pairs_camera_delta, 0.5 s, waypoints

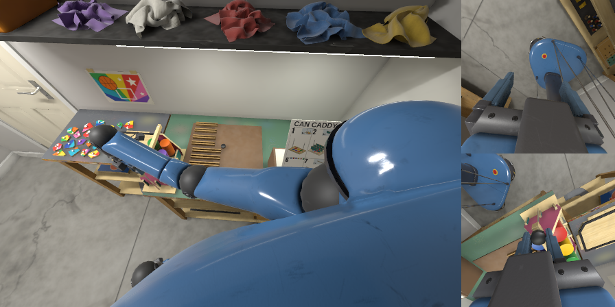R -390 67 705, 0 53 85, -92 -32 21, 30. L -261 494 701, 0 53 85, 86 -43 27, 94. Base. Head -28 58. Camera 1741, 0 -53 -85

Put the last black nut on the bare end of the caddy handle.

R: position x=+0 y=-7 z=-10 rotation rx=+0.0 ry=+0.2 rz=+0.3 grip=+15 | L: position x=+0 y=+0 z=+0 | base forward=+0 left=+0 turn_left=+0.0 | head pan=-0.1 tilt=+0.0
